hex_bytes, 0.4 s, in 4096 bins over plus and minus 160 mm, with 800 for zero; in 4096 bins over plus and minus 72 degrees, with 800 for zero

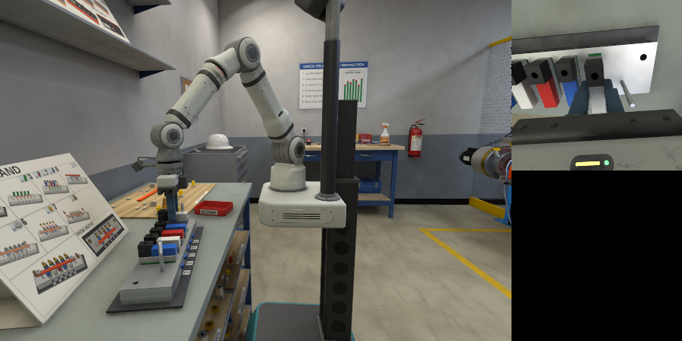R -239 256 734, 1 100 0, -9 0 100, 21. Base. Camera 347, 0 18 98, 100 2 0

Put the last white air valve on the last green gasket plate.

8078008C57F680A80FE9E800800800
